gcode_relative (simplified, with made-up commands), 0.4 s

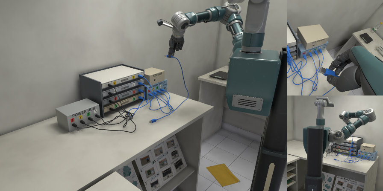R 466 -241 356, 18 5 -98, 26 -96 -1, 8, tips 19 36 124, 24 59 127, 5 57 125, -10 43 56, -22 42 50. Base. Camera 18 971 639, 42 -82 -38, -89 -45 -1

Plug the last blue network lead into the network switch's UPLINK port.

G91 G1 X-28.1 Y-56.0 Z-67.7 A0.0 B0.2 C-5.4 S0.0
M100 (thumb) -0.3 -1.4 1.4
M100 (middle) 0.0 1.0 0.5
